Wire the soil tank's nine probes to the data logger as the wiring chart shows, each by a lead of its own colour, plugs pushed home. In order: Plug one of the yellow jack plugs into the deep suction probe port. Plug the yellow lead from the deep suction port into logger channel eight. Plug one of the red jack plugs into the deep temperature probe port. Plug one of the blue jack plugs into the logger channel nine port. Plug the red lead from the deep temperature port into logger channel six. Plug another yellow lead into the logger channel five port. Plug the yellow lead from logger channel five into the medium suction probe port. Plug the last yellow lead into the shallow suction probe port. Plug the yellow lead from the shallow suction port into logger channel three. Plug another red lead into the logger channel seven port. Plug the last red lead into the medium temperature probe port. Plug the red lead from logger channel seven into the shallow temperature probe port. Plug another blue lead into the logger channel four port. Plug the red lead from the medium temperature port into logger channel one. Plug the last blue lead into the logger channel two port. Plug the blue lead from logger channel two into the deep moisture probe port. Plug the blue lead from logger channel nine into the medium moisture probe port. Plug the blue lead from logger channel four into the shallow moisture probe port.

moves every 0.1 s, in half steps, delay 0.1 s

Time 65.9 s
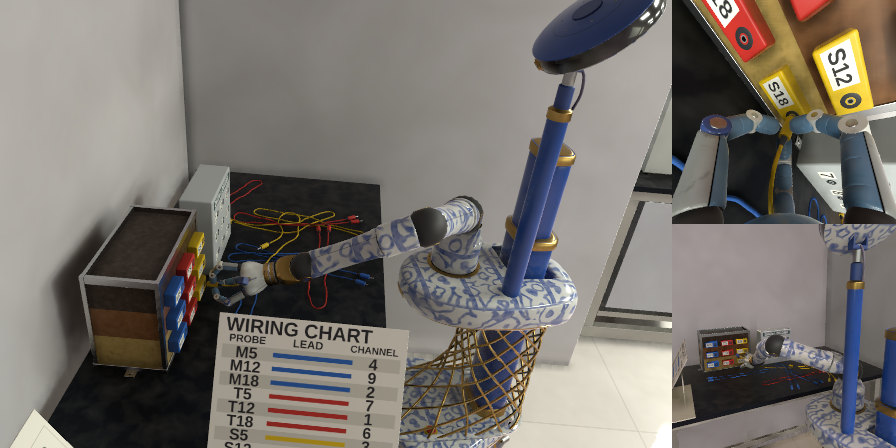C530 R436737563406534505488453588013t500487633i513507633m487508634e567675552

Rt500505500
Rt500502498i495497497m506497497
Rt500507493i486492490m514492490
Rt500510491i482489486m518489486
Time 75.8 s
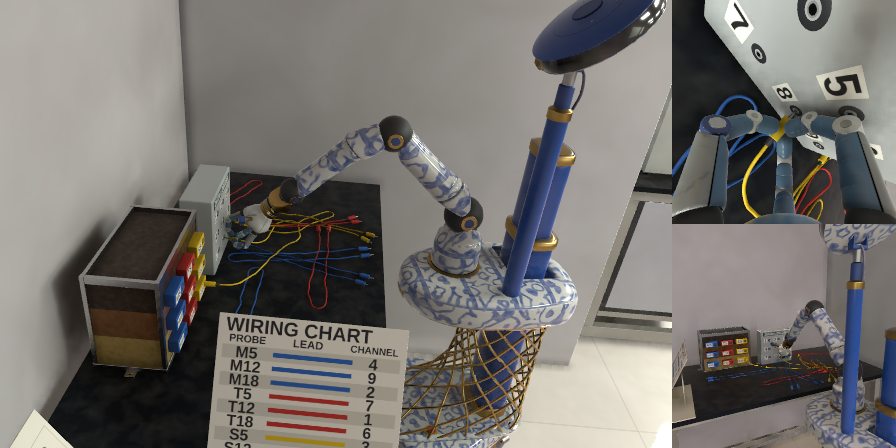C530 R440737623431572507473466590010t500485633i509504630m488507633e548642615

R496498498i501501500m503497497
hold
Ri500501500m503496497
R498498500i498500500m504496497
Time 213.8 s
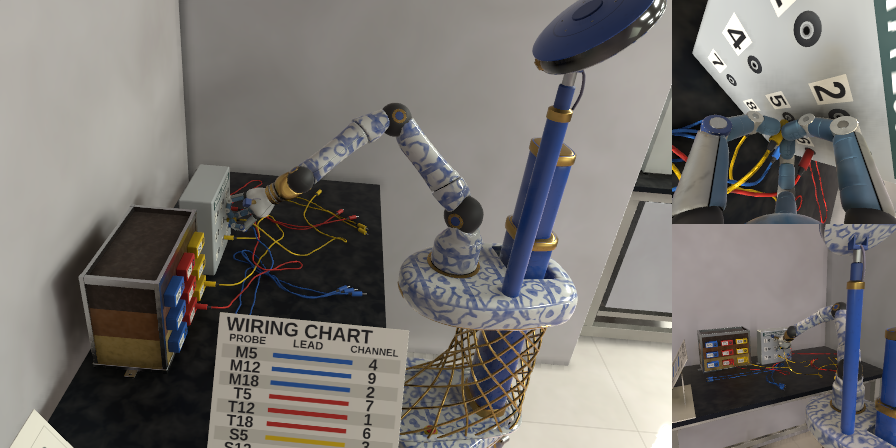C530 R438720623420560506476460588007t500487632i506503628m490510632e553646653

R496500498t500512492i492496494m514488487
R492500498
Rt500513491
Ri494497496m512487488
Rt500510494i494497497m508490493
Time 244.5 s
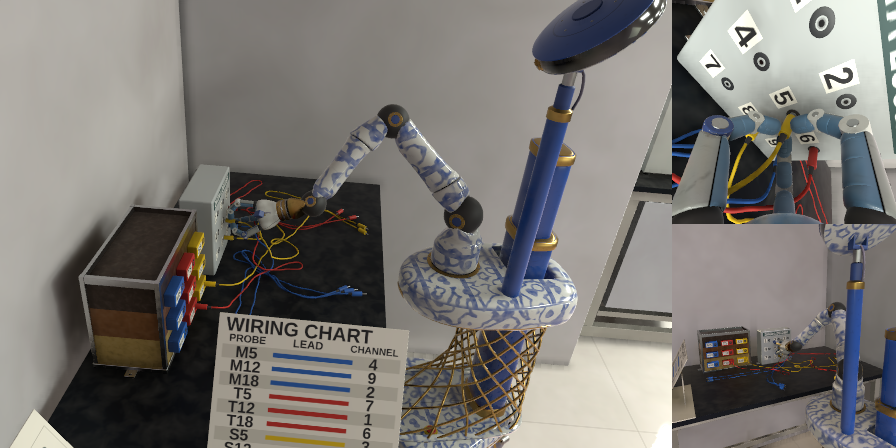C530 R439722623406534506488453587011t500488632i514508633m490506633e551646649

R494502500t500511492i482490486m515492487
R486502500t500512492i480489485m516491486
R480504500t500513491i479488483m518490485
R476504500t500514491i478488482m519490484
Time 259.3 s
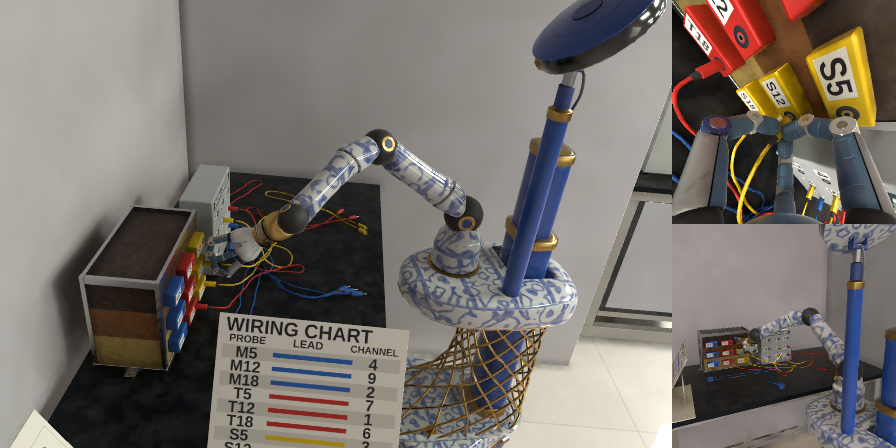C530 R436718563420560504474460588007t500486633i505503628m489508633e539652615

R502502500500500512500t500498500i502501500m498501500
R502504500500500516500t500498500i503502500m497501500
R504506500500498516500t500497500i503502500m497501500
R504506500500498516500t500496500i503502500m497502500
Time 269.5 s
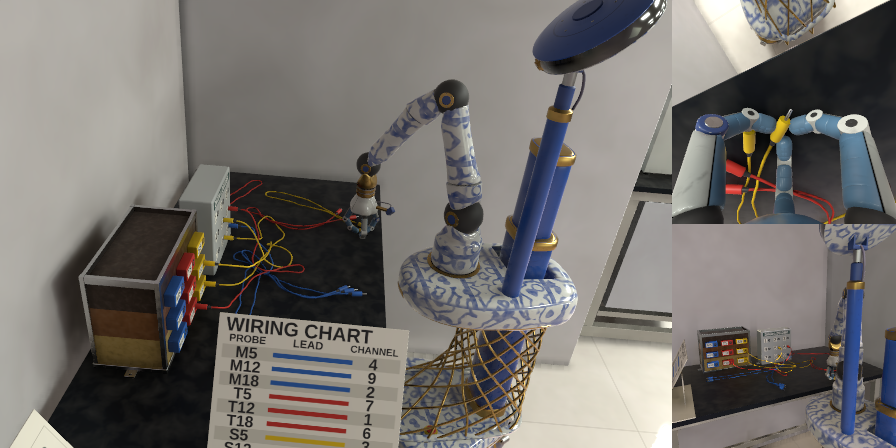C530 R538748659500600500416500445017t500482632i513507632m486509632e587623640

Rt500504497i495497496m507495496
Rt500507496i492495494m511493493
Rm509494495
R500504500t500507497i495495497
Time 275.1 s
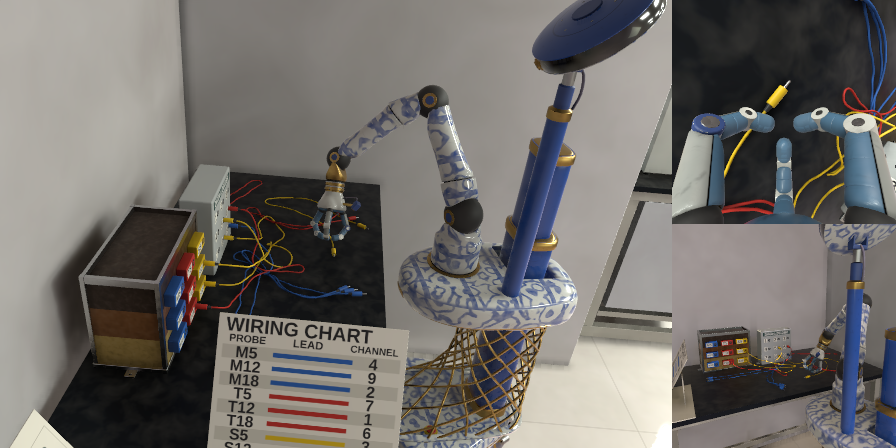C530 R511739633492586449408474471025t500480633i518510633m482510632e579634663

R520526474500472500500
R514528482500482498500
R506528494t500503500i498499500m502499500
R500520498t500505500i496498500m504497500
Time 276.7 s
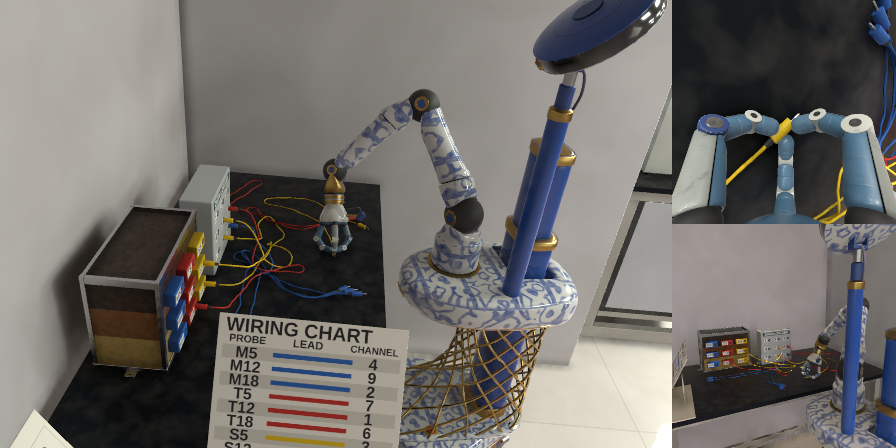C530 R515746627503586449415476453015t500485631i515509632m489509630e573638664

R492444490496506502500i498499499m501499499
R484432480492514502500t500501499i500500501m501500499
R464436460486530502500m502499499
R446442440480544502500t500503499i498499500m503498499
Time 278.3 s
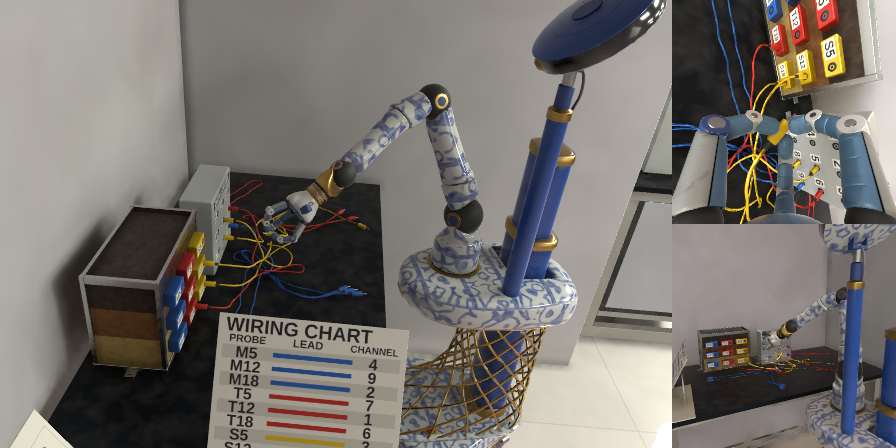C530 R467701576424559472443460572012t500486632i513507632m489509631e574626635

R442458436504546490500
R434464432502548484500
R428480439502542482500
R428508459502530488500i499500499m502495497
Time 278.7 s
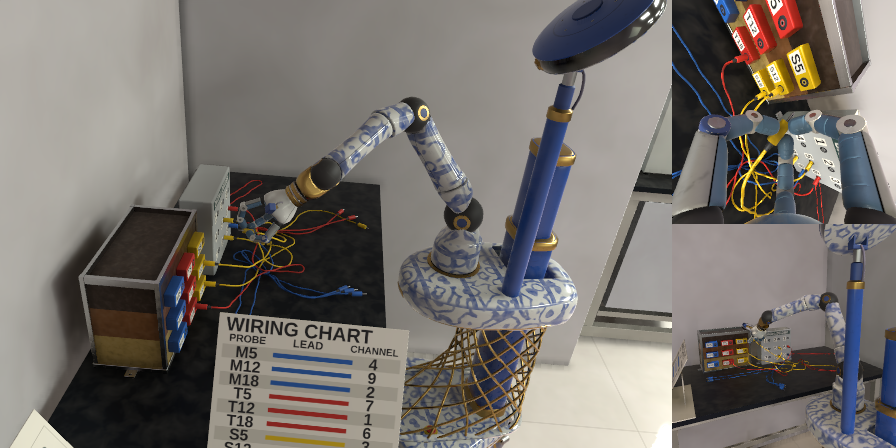C530 R455695565426567495461464585012t500486632i512507632m489509631e560632627

R436526478500516496500
R450528494500508500500
R466522500
R484512500
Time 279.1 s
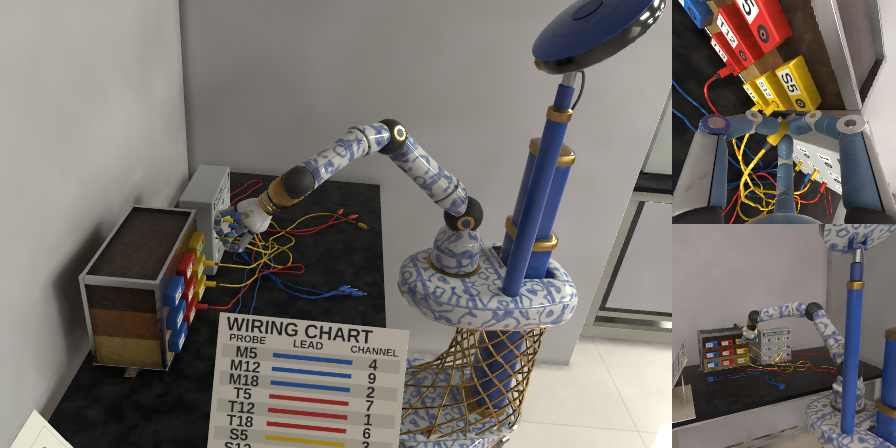C530 R442701562430571503469465588012t500485632i512507632m489508631e544646616

Ri500500501m502496498
Rt500502499i500501501m501496499
Rm501496498
Rt500501500i499499499m501497499
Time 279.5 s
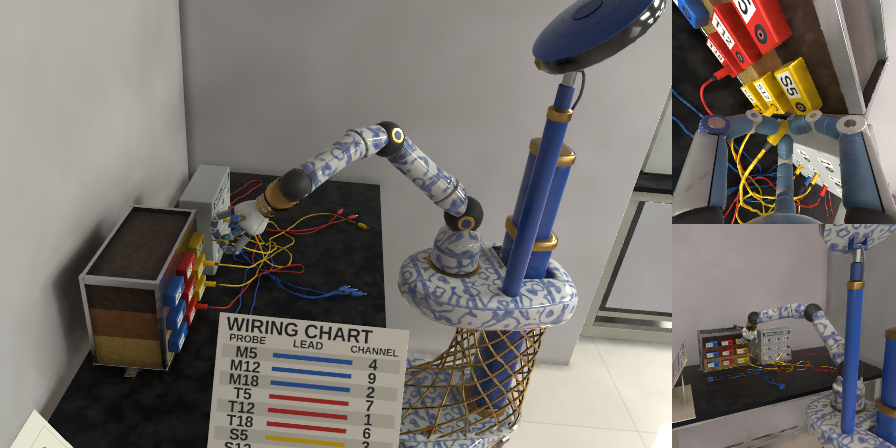C530 R441701562429571503469465588012t500485632i512508632m489508631e544646616

hold
hold
R498500502t500502499
hold
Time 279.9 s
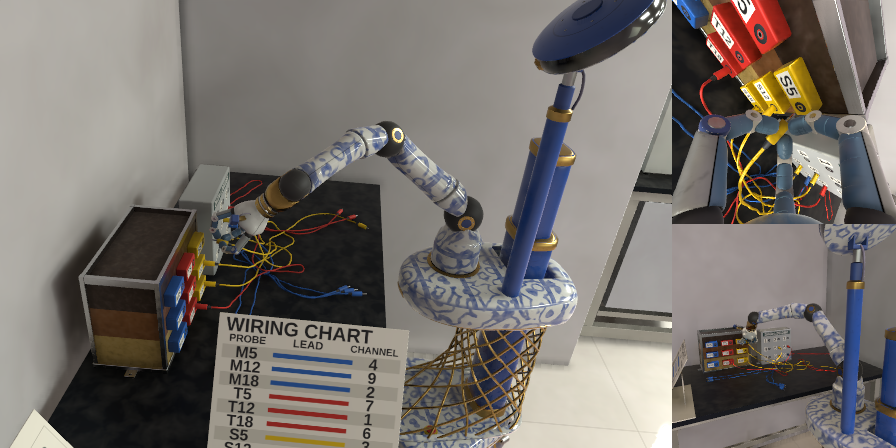C530 R441701562429570503469465588012t500485632i512507632m489508632e544646616

hold
Rt500502498m502498498
hold
hold
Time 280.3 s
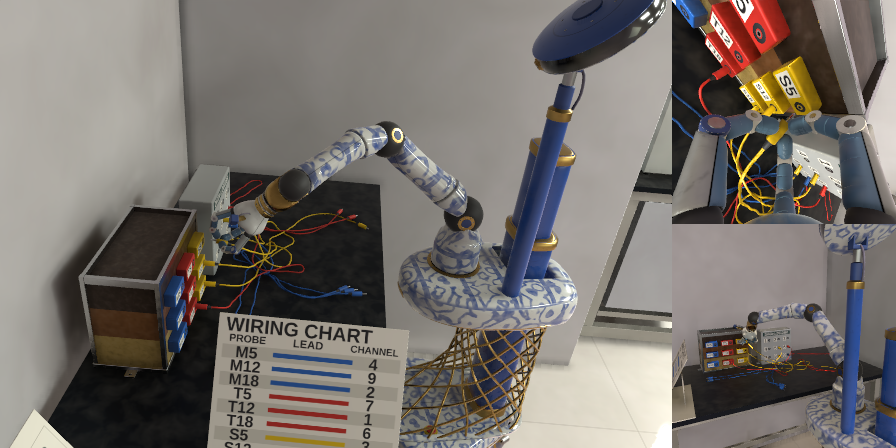C530 R441701562429570503469465588012t500485632i512507632m489508631e544647616

hold
hold
hold
hold
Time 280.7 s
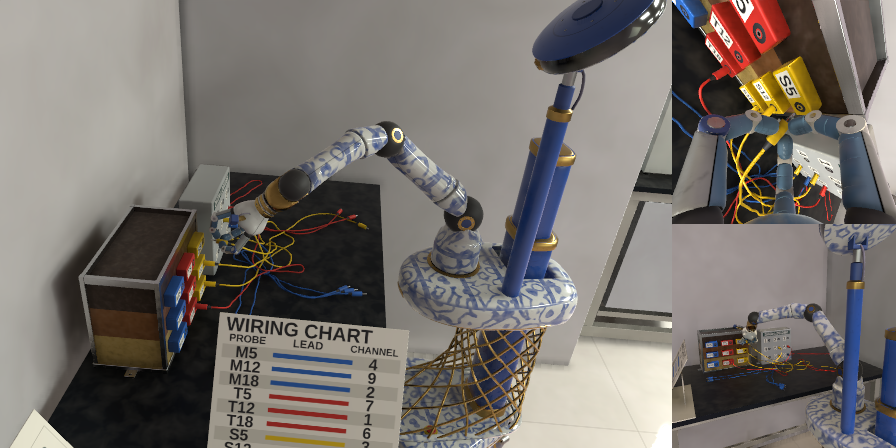C530 R441701562429570503469465588012t500485632i512507632m489508631e544647616

R520500500
R540502500
R554510496500496498500
R562524492500492496500t500503499m503498498
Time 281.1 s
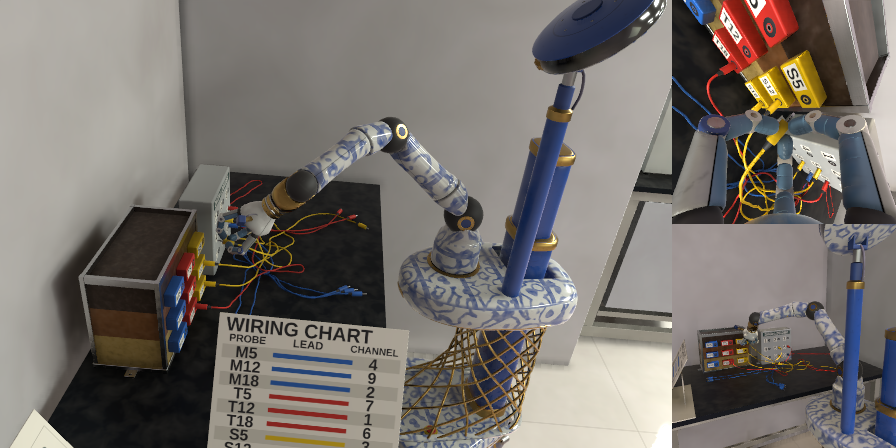C530 R447702562429570503469465588012t500485632i512507632m489508631e546644617

R572550485500488492500
R582570477500482490500
R586584475502478488500t500503498m503497497
R590588475502476486500i498499499
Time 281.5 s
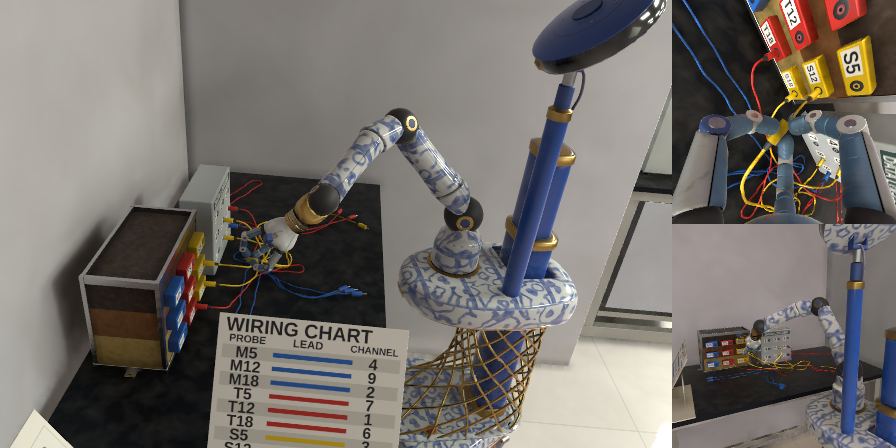C530 R463713558432573495458466584012t500486632i512507632m489508631e552638620

R590588475502476486500e500500506
R586586475502476488500e492508502
R568586474504478488500
R540578472504482490500
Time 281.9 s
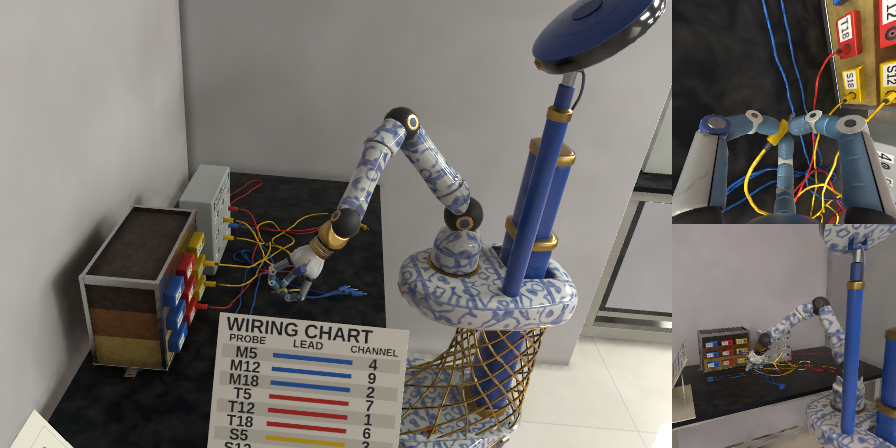C530 R481732552440578485441469575012t500486632i512507632m489508631e553638620

R494560474
R460540478
R454534484m504497497
R468530490i499499500m503498498
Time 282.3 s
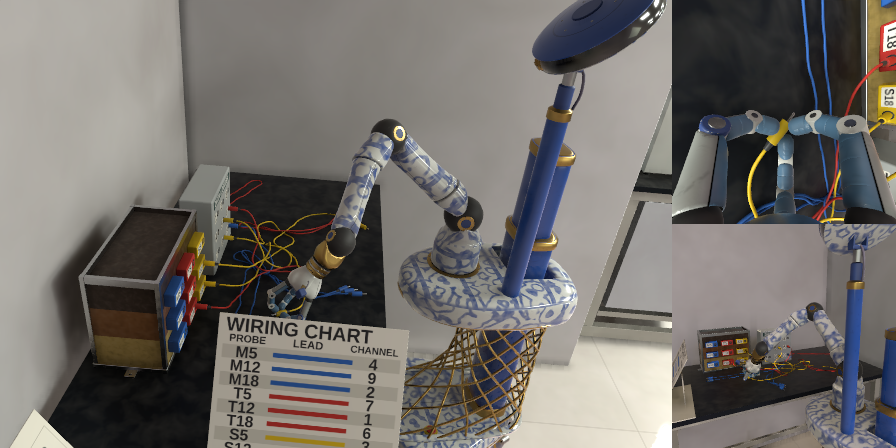C530 R478745546444581483436470571012t500486632i512507632m489509631e543647616

R484518496t500501500i499500500m501499500
Rt500499501i500500499m499500500
R496506500500500500500t500498501i501500500m498500500
Rt500496501i502501500m497500500
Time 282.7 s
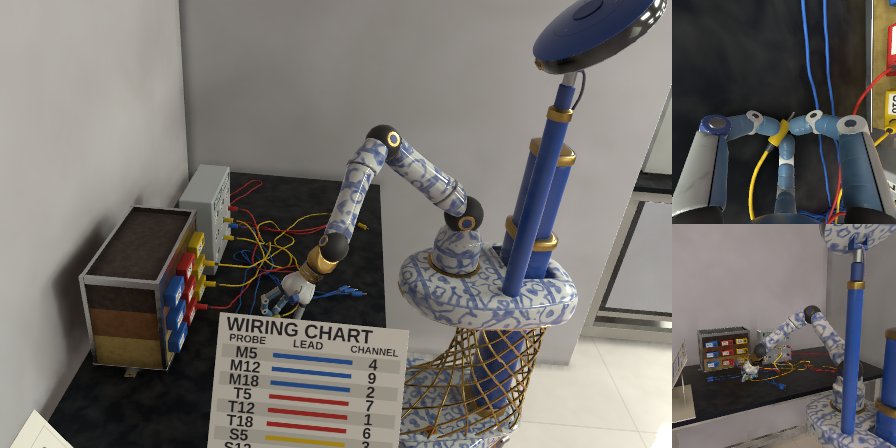C530 R476747546444581482436471571013t500487631i512508632m489510631e542649616

Rt500495501i503502500m497500500
Rt500493502i504502500m496501500
Rt500493502
Rt500492503m497501500
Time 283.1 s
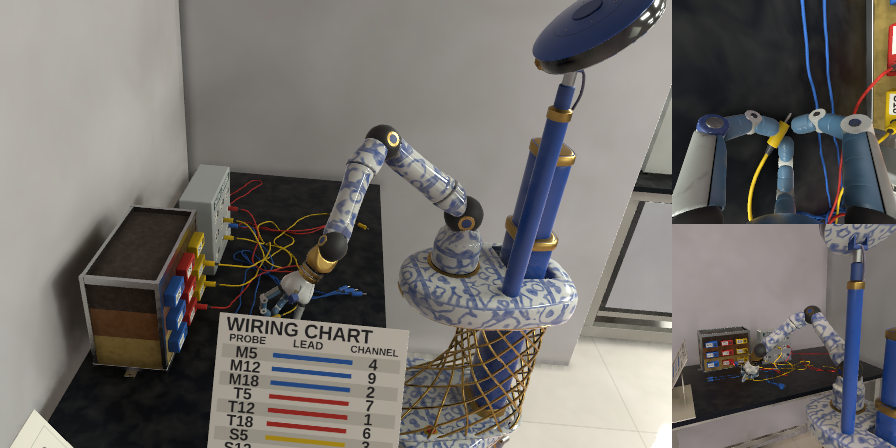C530 R476747546444581482435471571018t500485630i516509632m486511631e542649616

Rt500492503
R500502500t500491503m498500500
R500486502t500491504
R502466508502500500500m500499500
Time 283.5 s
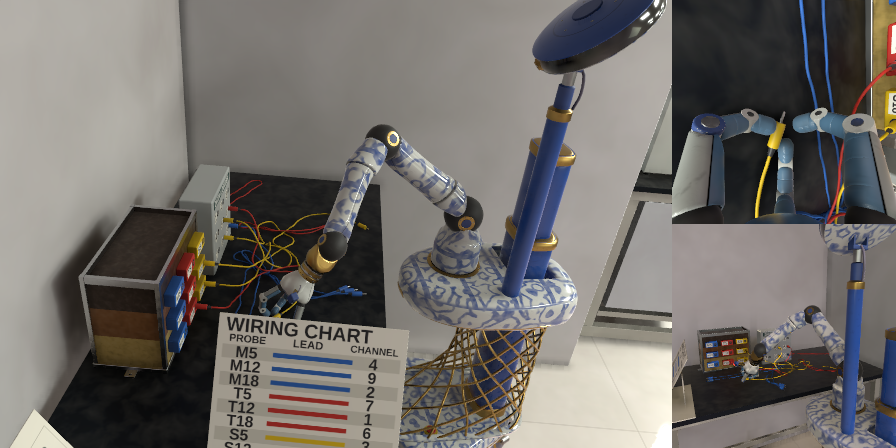C530 R476746546445581482436472571023t500480631i517510632m484511631e542649616

R506456530504500496500t500499501
R510460552504500490500t500503499m500499501e522472544
R510472552504500490500t500504499m499500501e518480544
R508482542504500492500m499500501
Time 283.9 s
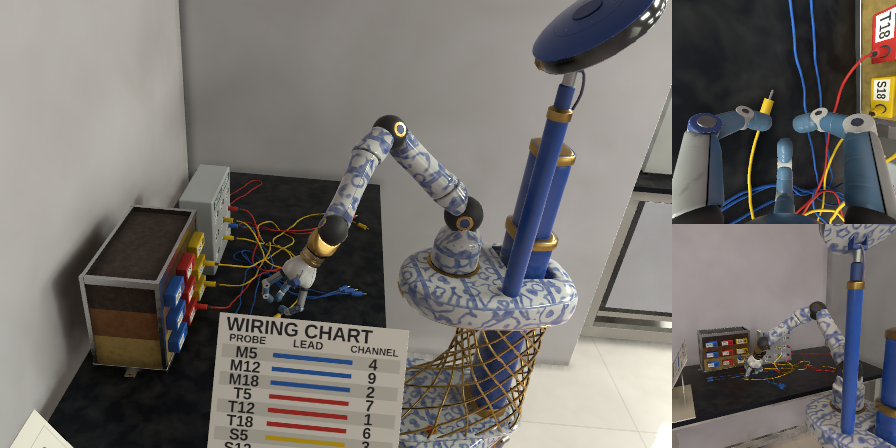C530 R478738553448584483434473570025t500477633i517510632m484511632e546644621

R506490524
hold
hold
hold
R500504494500490498500
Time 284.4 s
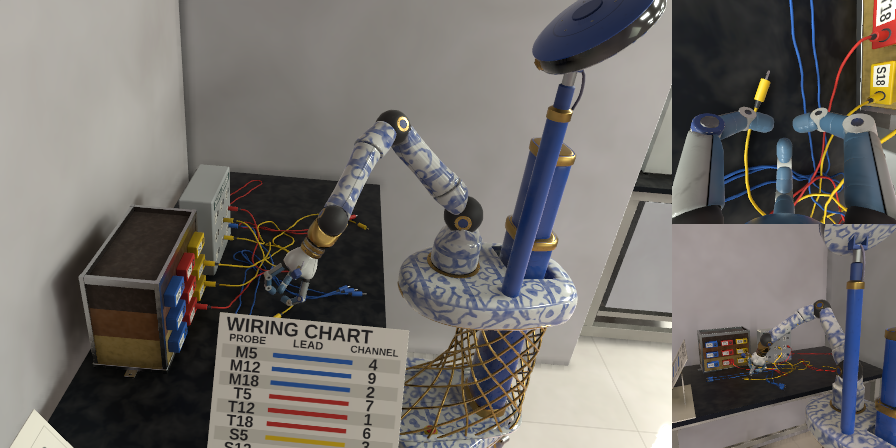C530 R479737557450585484433474570024t500479632i517510632m483511632e548642626

R500510488502478498500
R498512484502472500500
R498512482500468500500
R498514480500466500500
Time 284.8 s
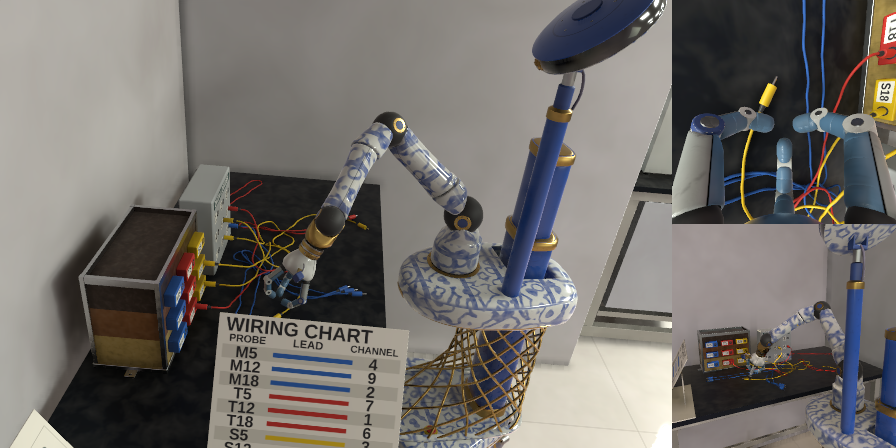C530 R479738555453586479425474560024t500479632i517510632m483511632e546644628

R498514480500466498500
R498514480500466498500
R498514480500466500500
R498518482500470500500
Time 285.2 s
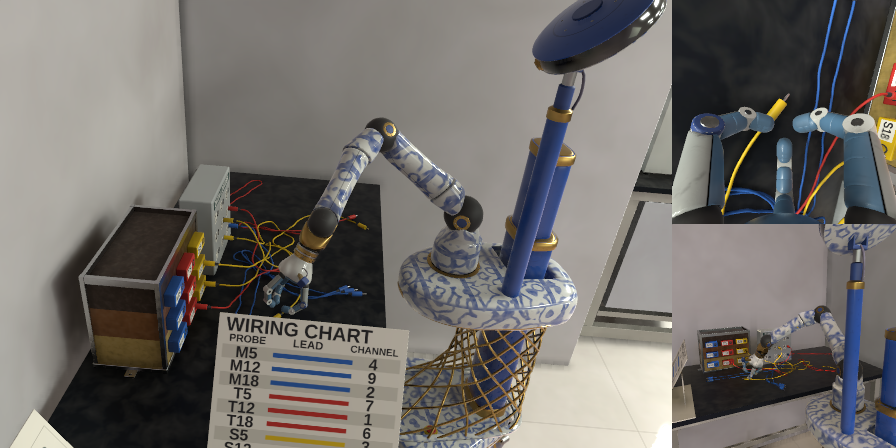C530 R479741550461586468412475540024t500479632i517510632m483511632e541651632

R500522484500474500500
R500526490500484500500
R500528498t500503500i498499500m502498500
R500518500t500505500i496498500m503497500
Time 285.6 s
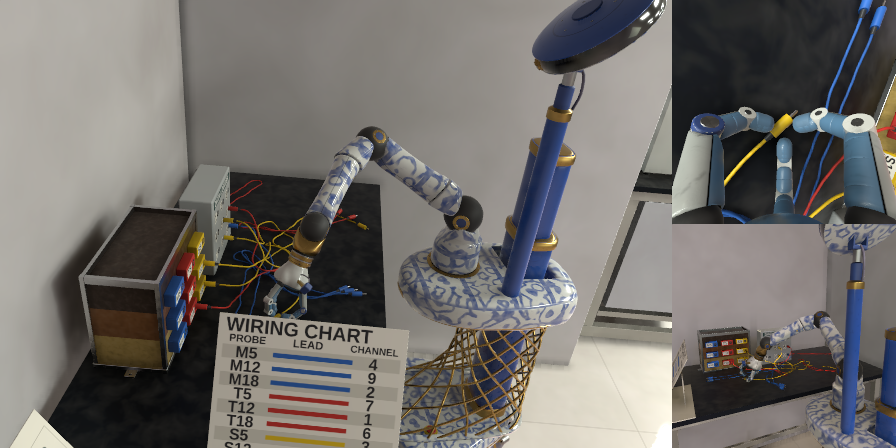C530 R479745547467586461406474523024t500479632i517510632m483511632e536659635

R498518502t500504501i496498500m504497500
Rt500503501i496498500m504498500
R494518502t500503501i500500501m499500500
Rt500499500i498499499m501499499
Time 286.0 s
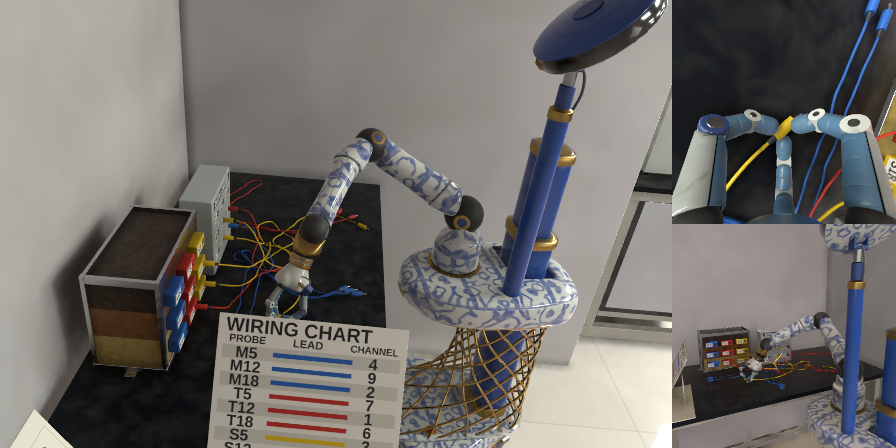C530 R479746546468586460406475522016t500485631i515508632m487508632e536659635

Rt500500499i495498497m504498497
Ri495497498
hold
hold
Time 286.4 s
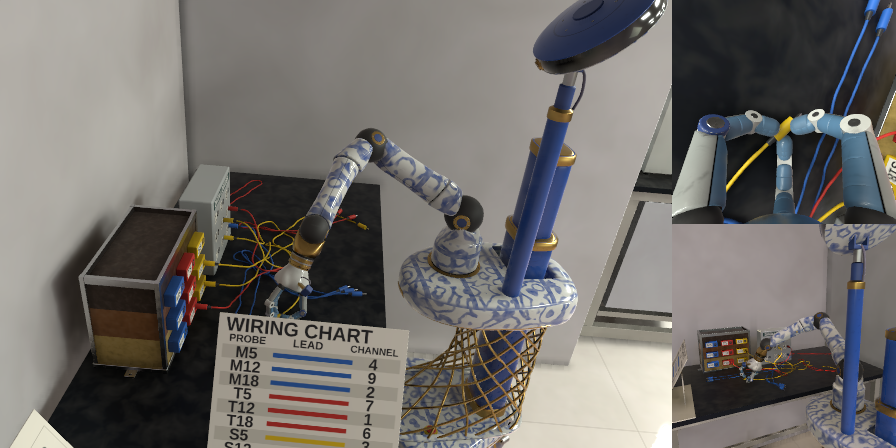C530 R479746546468586460406475522014t500486630i514508631m488508631e536660635

R500494508502500502500
R504472512
R510444512t500502500m503497499
R516426508t500501500i500500501m501498500
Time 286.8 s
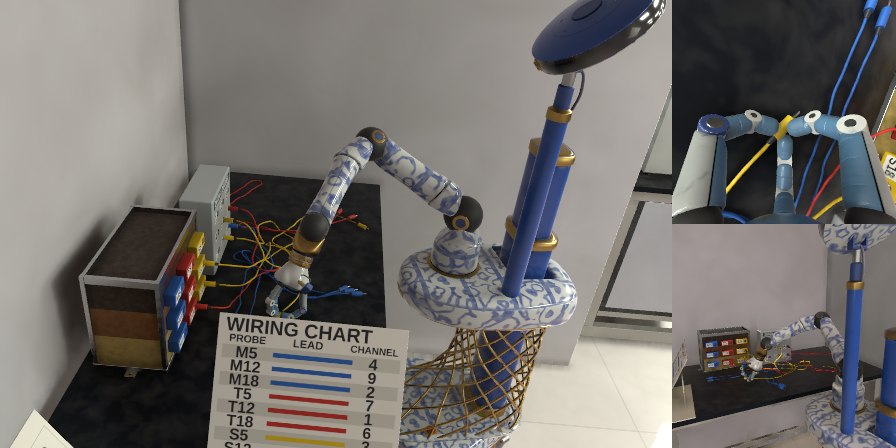C530 R479744548468586461406475522012t500485631i511506630m488508631e537658636

R516414500500506502500i501501501m500498500
R510404494498512502500t500502499i499500500m501498499
R486406502494528504500t500503499m502497499
R458418514490546508500
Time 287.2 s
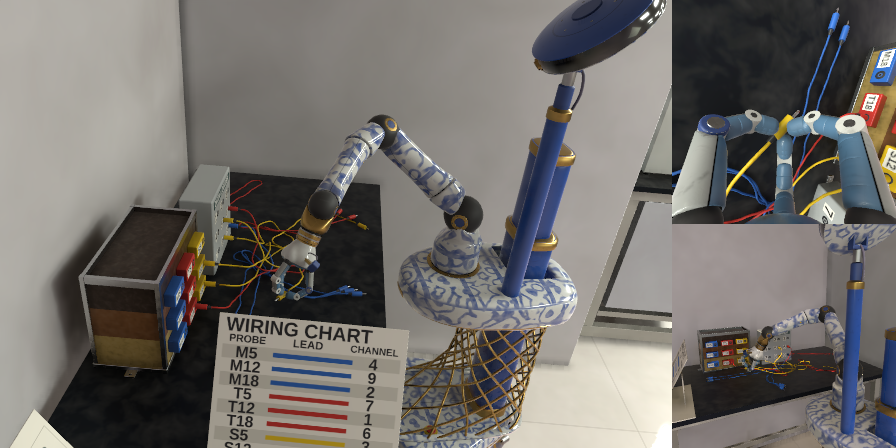C530 R482723548464585462408473528012t500485632i511506631m488508632e546646638

R442426522490554512500
R438430524492554514500t500503498i499499500m503497497
R434432526492556514500t500504498m504496497
R434434526494556516500
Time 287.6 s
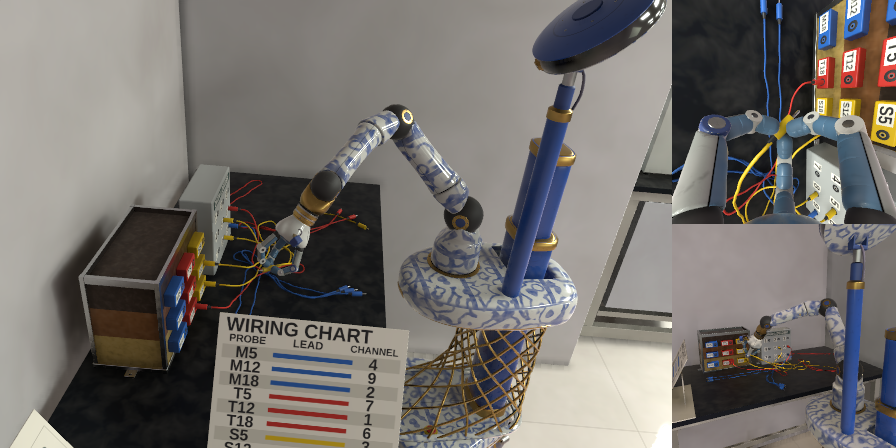C530 R471710553447580473425470559011t500486632i510506630m488508632e552639632

R432436526496556518500
R430444522496552516500
R426474517498540512500
R426508513500526508500
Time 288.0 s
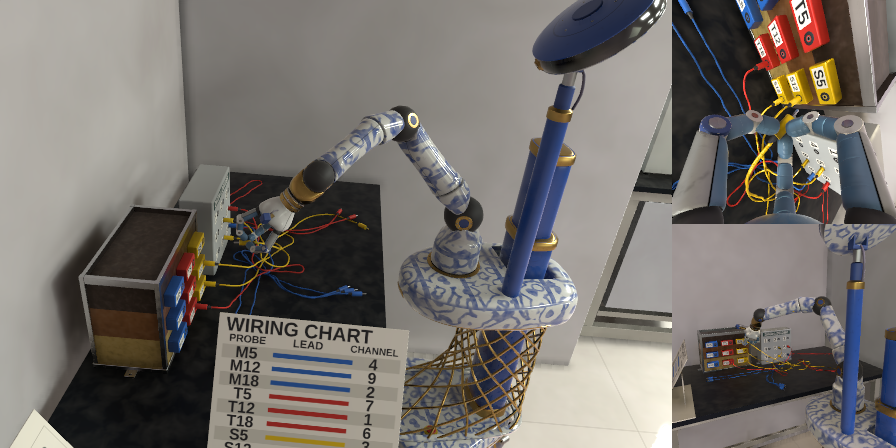C530 R456697559433574495457467584010t500486632i510505630m489508632e553638621

R436526506502512506500
R454528504
R478518502
R492508500t500504497i501500501m502495497
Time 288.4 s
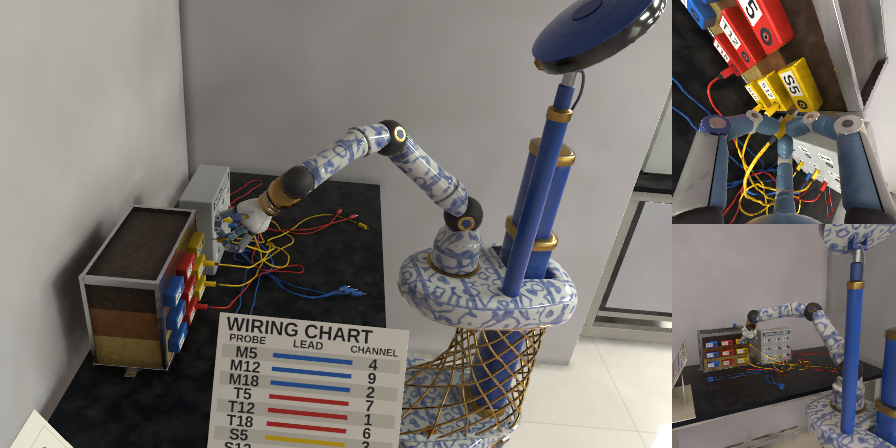C530 R443700561431572503468465588010t500486632i510505630m489508632e545646615

Rt500503498i501501502m502496498
hold
hold
hold
